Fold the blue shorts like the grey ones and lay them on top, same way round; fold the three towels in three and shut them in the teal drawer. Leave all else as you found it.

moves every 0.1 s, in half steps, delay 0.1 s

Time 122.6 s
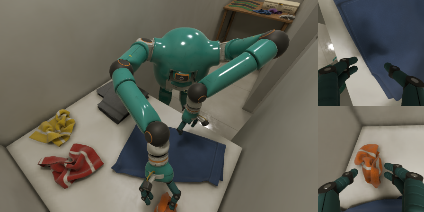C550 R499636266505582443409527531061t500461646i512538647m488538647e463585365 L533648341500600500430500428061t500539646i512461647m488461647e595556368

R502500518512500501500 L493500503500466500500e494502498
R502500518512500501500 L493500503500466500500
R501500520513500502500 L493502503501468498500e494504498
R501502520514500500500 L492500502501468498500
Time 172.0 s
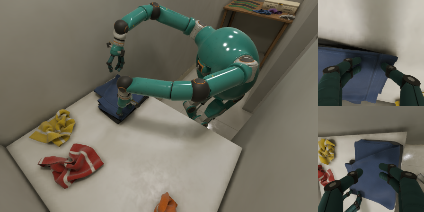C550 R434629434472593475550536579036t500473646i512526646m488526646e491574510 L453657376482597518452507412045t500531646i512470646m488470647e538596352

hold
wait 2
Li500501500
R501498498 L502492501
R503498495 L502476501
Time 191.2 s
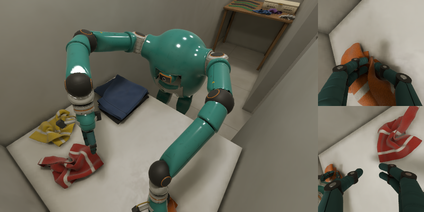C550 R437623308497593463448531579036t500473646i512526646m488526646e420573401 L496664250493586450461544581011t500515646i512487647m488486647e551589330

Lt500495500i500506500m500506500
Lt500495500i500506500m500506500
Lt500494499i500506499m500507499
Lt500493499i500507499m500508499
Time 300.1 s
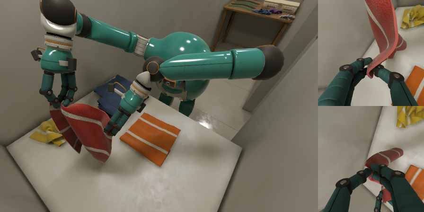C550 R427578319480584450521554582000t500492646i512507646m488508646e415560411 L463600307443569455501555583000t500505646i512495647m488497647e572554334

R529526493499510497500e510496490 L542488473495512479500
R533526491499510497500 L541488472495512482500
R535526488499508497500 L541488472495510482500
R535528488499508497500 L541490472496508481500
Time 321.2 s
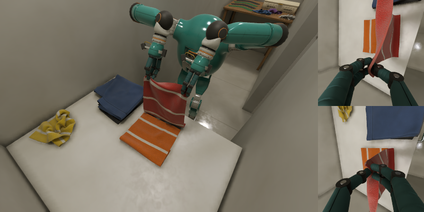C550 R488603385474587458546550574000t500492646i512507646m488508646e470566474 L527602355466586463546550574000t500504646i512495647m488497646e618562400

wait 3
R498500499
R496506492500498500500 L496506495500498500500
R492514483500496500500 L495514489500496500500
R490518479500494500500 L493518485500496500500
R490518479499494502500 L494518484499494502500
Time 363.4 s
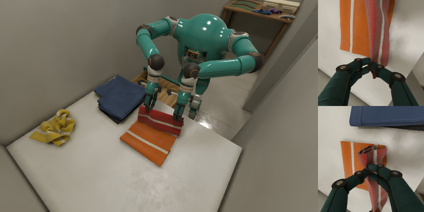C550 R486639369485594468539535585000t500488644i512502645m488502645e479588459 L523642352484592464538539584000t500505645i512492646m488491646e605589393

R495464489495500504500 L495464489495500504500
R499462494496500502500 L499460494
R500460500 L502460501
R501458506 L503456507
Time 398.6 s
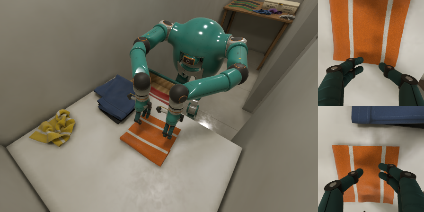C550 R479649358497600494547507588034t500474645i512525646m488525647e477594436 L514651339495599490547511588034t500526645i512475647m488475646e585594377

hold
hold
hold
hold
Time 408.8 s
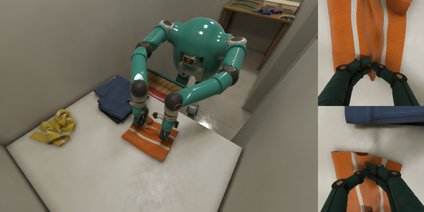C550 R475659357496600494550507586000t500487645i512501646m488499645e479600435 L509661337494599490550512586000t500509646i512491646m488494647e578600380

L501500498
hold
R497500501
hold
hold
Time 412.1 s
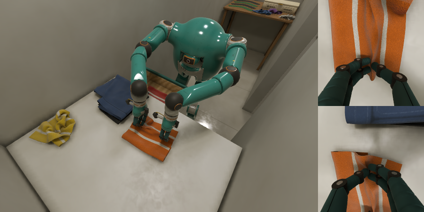C550 R475659357497600494550507586000t500487645i512501646m488499644e478600435 L509661337493599489550513586000t500509646i512491646m488494647e579600380

hold
hold
hold
hold
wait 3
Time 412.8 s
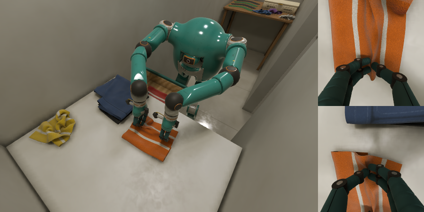C550 R475659357497600494550507586000t500487645i512501646m488499644e478600435 L509661337493599489550513586000t500509646i512491646m488494647e579600380

hold
hold
R497484498496502502500 L499484497497498501500
R496470495492502504500 L498468496493498503500
R497460493491500506500 L495460497491500503500
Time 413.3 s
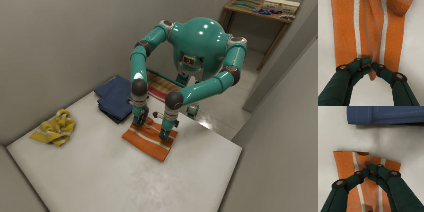C550 R475656356495599491550510586000t500487645i512501646m488499644e476598436 L509658336492599487549515586000t500509646i512491646m488494647e580598379

R497460493491500506500 L495460497492500504500
R498458496491500506500 L498458496492500504500
R498454496491500506500 L498456499492500504500
R499452497492500504500 L498452499492500504500
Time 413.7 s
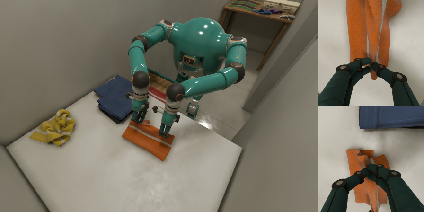C550 R474646355490598484550518585000t500487645i512501646m488499644e473592438 L508648336489597480549522584000t500509646i512491646m488494647e582593379

R498452499492500504500 L499450497492500504500
R498450499492500504500 L498450499492500504500
R498448499492500504500 L500450500493500503500
R501448498495500504500 L500450500495500504500
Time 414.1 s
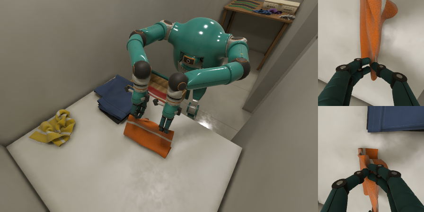C550 R474635355487597478549525584000t500487645i512501646m488499644e471586440 L508637335486596475548529583000t500509646i512491646m488493647e585588379

R502450501496500502500 L501448503495500504500
R503448502 L502448504
R501448506499500502500 L504448505
R504450508 L504452508
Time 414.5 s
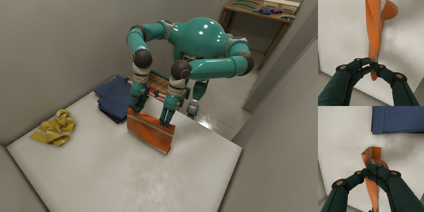C550 R474624355486596476548528583000t500487645i512501646m488499644e472581441 L508626336485595473547531582000t500509645i512491646m488493647e586582380

R506452509 L506452509
R508452510500502500500 L507452512
R508452513 L507454515
R509456516 L509456516497500501500
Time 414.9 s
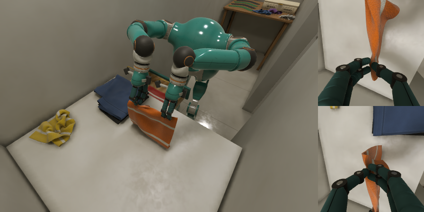C550 R476613358486596476549528583000t500487645i512501646m488499644e473575443 L509615338485595472547531582000t500509645i512491646m488493647e586577381

R509458516499500502500 L509456516m500523487
R510460514 L511458515500500500500
R511460515 L510462517
R510464517 L509464516
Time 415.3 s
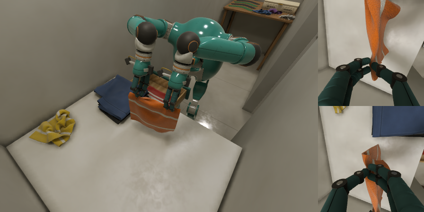C550 R478604361485596476548529583000t500487645i512501646m488499644e473570445 L512606342484595472547532582000t500509645i512491646m488493647e589572382

R509468516 L507468515
R504482508 L506482509
R502496501
hold
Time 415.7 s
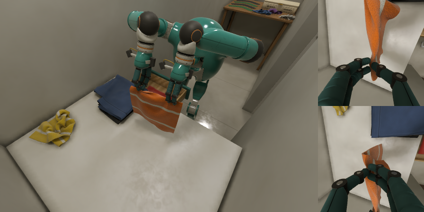C550 R480600363485596476548529583000t500487645i512501646m488499644e473568446 L513602344484595471547532582000t500509645i512491646m488493647e590570383

hold
hold
R499500502498500499500
R500500500
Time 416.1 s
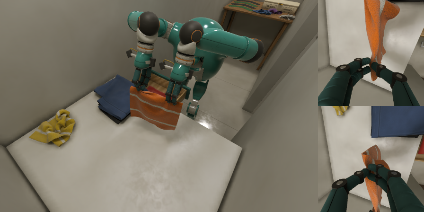C550 R480600363485596475548529583000t500487645i512501646m488499644e473568446 L513602344485595472547532582000t500509645i512491646m488493647e589570383

hold
hold
hold
hold
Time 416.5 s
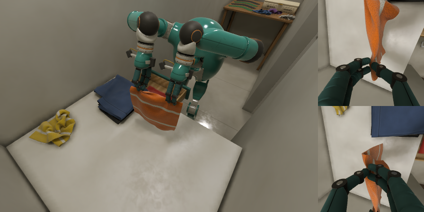C550 R480600363485596475549529583000t500487645i512501646m488499644e473568446 L513602344485595472547532582000t500509645i512491646m488493647e589570383

hold
hold
hold
hold
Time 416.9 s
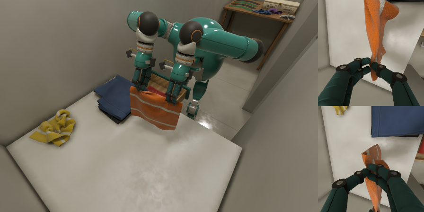C550 R480600363485596475549529583000t500487645i512501646m488499644e473568446 L513602344485595472547532582000t500509645i512491646m488493647e589570383

hold
hold
hold
hold
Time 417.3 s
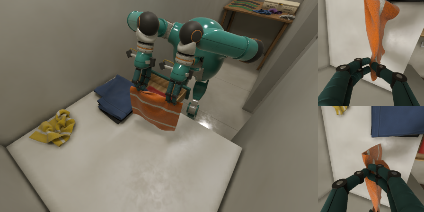C550 R480600363485596475549529583000t500487645i512501646m488499644e473568446 L513602344485595472547532582000t500509645i512491646m488493647e589570383

hold
hold
hold
hold
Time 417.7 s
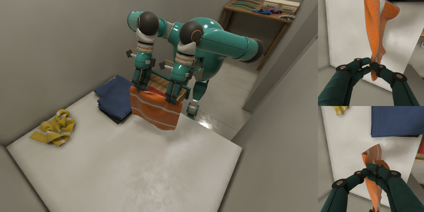C550 R480600363485596475549529583000t500487645i512501646m488499644e473568446 L513602344485595472547532582000t500509645i512491646m488493647e589570383

hold
hold
hold
hold
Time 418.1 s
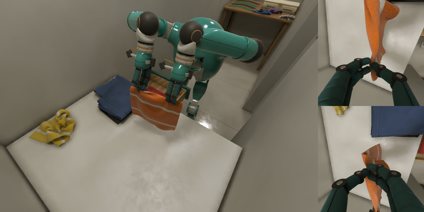C550 R480600363485596475549529583000t500487645i512501646m488499644e473568446 L513602344485595472547532582000t500509645i512491646m488493647e589570383

hold
hold
hold
hold
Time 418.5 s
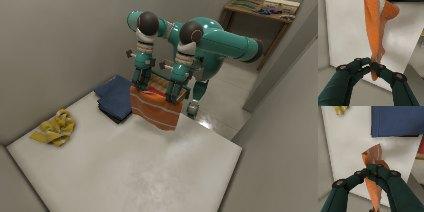C550 R480600363485596475549529583000t500487645i512501646m488499644e473568446 L513602344485595472547532582000t500509645i512491646m488493647e589570383

hold
hold
hold
hold
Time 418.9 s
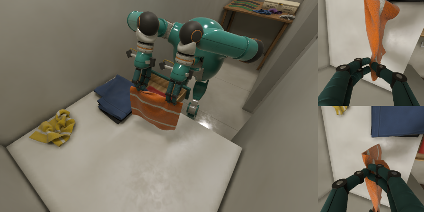C550 R480600363485596475549529583000t500487645i512501646m488499644e473568446 L513602344485595472547532582000t500509645i512491646m488493647e589570383

hold
hold
hold
hold
hold
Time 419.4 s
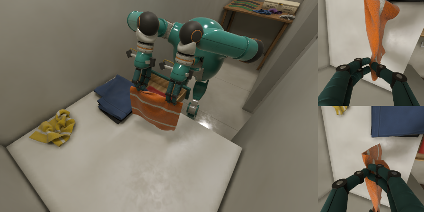C550 R480600363485596475549529583000t500487645i512501646m488499644e473568446 L513602344485595472547532582000t500509645i512491646m488493647e589570383

hold
hold
hold
hold
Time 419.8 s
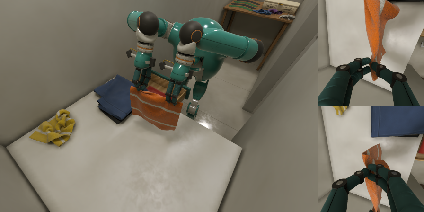C550 R480600363485596475549529583000t500487645i512501646m488499644e473568446 L513602344485595472547532582000t500509645i512491646m488493647e589570383

hold
hold
hold
hold
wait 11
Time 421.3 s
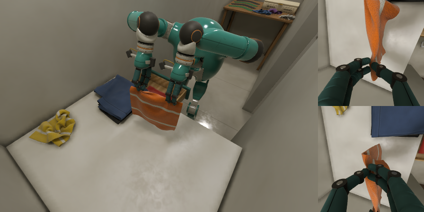C550 R480600363485596475549529583000t500487645i512501646m488499644e473568446 L513602344485595472547532582000t500509645i512491646m488493647e589570383

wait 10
B495501499
B485503496
B471506491
R504494508499500502500 B458508488
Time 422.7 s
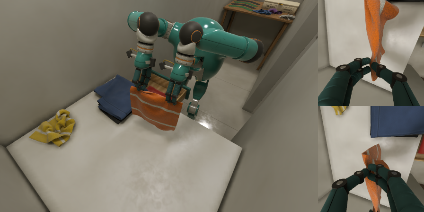C550 R481601367485596476549528582000t500487645i512501646m488499644e476568452 L514602347485595472548532582000t500509645i512491646m488493647e592570387

B448510486
L504496505499500502500 B444511484
B444511484
B448511485
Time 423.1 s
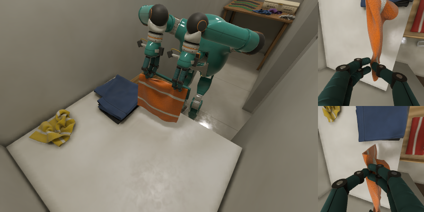C550 R490600390484596476553529580000t500487645i512501646m488499644e490568476 L522602369483594472552533579000t500509645i512491646m488493647e603570405

B456509487
B467507490
B480504494
B492502496
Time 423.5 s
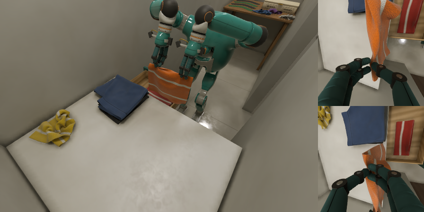C550 R499599408483596476556529578000t500488645i512501646m488499644e499568491 L530601385481594473554533577000t500509645i512491646m488493647e610570416

B493506488
B484514473
R506496502 B473522458
B466528447
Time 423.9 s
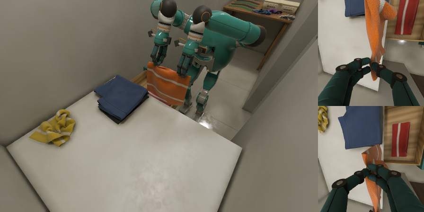C550 R496601415482596478560528575000t500488645i512501646m488499644e505568501 L526603390481595475559532574000t500509645i512491646m488493647e609570419

B463531442
B464531443
B469527451
B477519464
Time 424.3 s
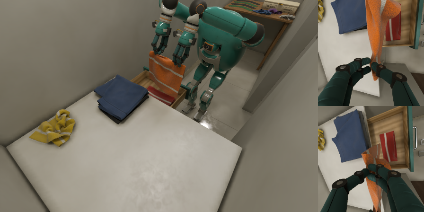C550 R499600441478596481572529563000t500488645i512501646m488499644e520568523 L524602412476595478571533563000t500508645i512491646m488493647e609570424

B487510479
hold
hold
hold
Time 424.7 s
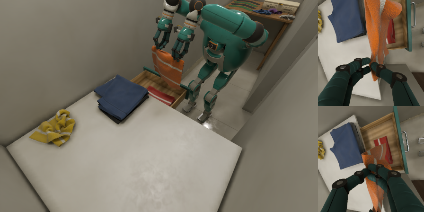C550 R499600448477596482575529559000t500488645i512501646m488499644e524568528 L523602418475594479574533559000t500508645i512491646m488493647e609570425

hold
hold
hold
hold
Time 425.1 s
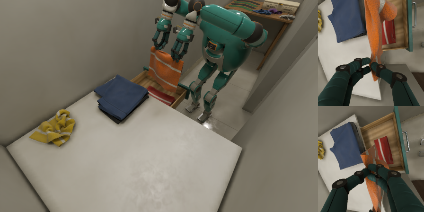C550 R500600448477596482575529559000t500488645i512501646m488499644e523568527 L523602418475594479574533559000t500508645i512491646m488493647e609570425

hold
hold
hold
hold
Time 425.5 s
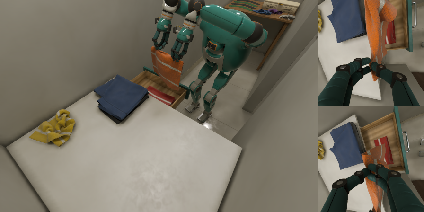C550 R500600448477596482575529559000t500488645i512501646m488499644e523568527 L523602418475594479574533559000t500508645i512491646m488493647e609570425

hold
hold
hold
hold
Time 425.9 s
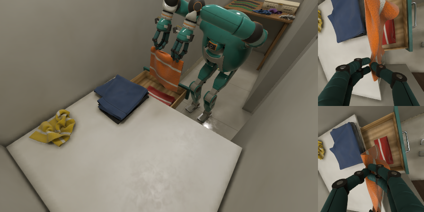C550 R499600448477596482575529559000t500488645i512501646m488499644e523568527 L523602418475594479574533559000t500508645i512491646m488493647e609570425

hold
hold
hold
hold
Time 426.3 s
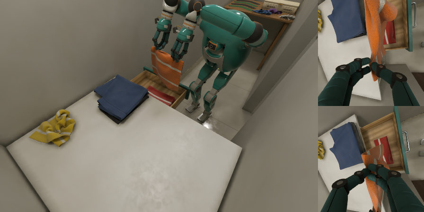C550 R499600448477596482575529559000t500488645i512501646m488499644e523568527 L523602418475595479574533559000t500508645i512491646m488493647e609570425

hold
hold
hold
hold
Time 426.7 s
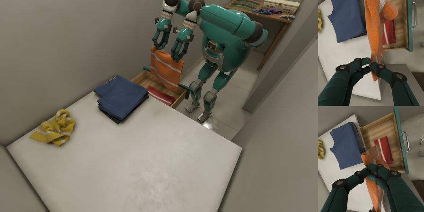C550 R499600448477596482575529559000t500488645i512501646m488499644e523568527 L523602418475594479574533559000t500508645i512491646m488493647e609570425

hold
hold
hold
hold
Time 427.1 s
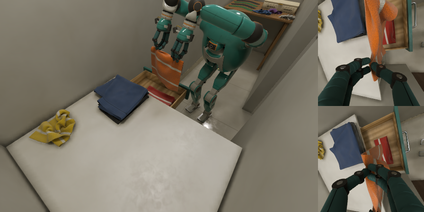C550 R499600448477596482575529559000t500488645i512501646m488499644e523568527 L523602418475595479574533559000t500508645i512491646m488493647e609570425

hold
hold
hold
hold
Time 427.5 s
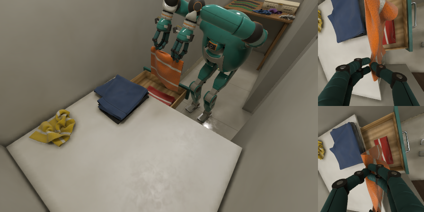C550 R499600448477596482575529559000t500488645i512501646m488499644e523568527 L523602418475594479574533559000t500508645i512491646m488493647e609570425

hold
hold
hold
hold
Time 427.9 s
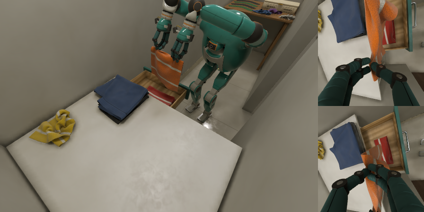C550 R499600448477596482575529559000t500488645i512501646m488499644e523568527 L523602418475595479574533559000t500508645i512491646m488493647e609570425

hold
hold
hold
hold
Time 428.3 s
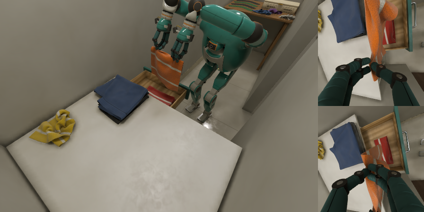C550 R499600448477596482575529559000t500488645i512501646m488499644e523568527 L523602418475595479574533559000t500508645i512491646m488493647e609570425

hold
R491504513500496500500 L498504521500496500500
R484510528500490500500 L496510541500490500500
R478516536501488498500 L494514552500488500500
